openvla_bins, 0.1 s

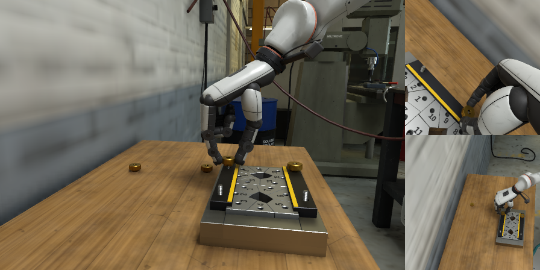R 50 40 628, -3 98 20, -100 -1 -9, 11, tips 23 43 177, 23 86 178, 9 63 98, -14 59 88, -30 58 80. Base. Camera 243, 1 -98 -20

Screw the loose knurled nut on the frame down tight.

128 128 128 128 128 128 0 126 116 130 127 140 131 128 128 128 128 128 128 128 128 128 128 128 128
